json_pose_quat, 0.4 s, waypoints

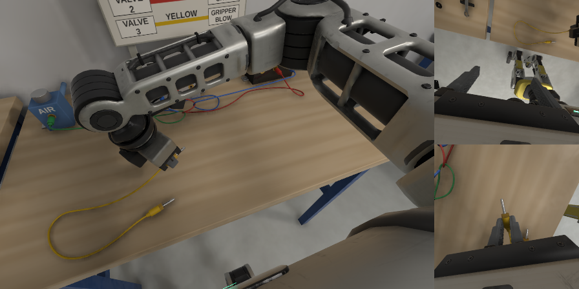R 376 -9 74, 15 -25 -96, -85 -52 0, 14. L 199 277 351, 0 0 -100, 0 -100 0, 110. Base. Head -20 52. Camera 111 -26 433, 58 -21 -78, -34 -94 0
{"right": {"position": [0.376, -0.009, 0.074], "rotation": [0.072, 0.863, -0.484, 0.129], "gripper": 0.014}, "left": {"position": [0.199, 0.277, 0.351], "rotation": [0.000, 1.000, 0.000, 0.000], "gripper": 0.110}, "base": [0.000, 0.000, 0.000], "head": [-0.350, 0.900]}

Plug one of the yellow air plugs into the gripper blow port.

{"right": {"position": [0.444, -0.139, 0.082], "rotation": [0.048, 0.935, -0.322, 0.139], "gripper": 0.000}}
